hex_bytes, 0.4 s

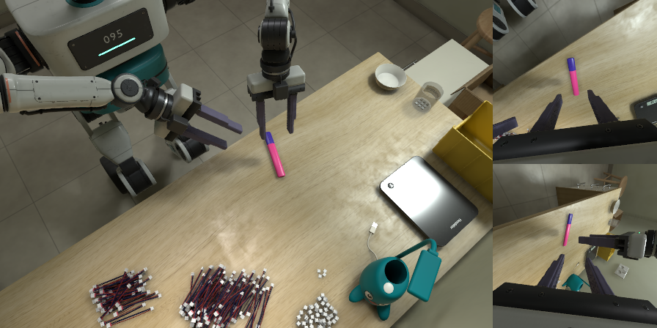R -31 714 441, 80 60 -4, 59 -77 25, 52. L 90 769 493, 8 94 -33, 97 0 26, 64. Camera 885, 1 89 46, 100 -1 0

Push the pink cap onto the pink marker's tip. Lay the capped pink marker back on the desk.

done
